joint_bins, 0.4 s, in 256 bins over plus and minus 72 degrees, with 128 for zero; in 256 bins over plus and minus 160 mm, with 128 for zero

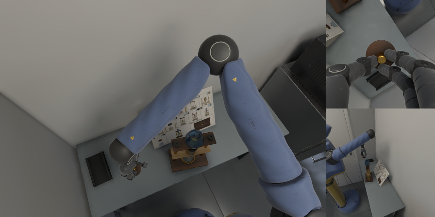R joints 116 9 -114 117 -61 14 70, 584 104 315, -1 1 -100, -61 80 1, 4, tips 0 -16 176, 15 16 178, -15 6 176. Torso joints 875. Base. Camera 322 87 1342, 39 -25 -89, -56 -83 -1

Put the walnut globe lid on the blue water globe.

138 144 129 140 125 135 125 0 128 128 128 128 128 128 128 128 128 128 128 128 128
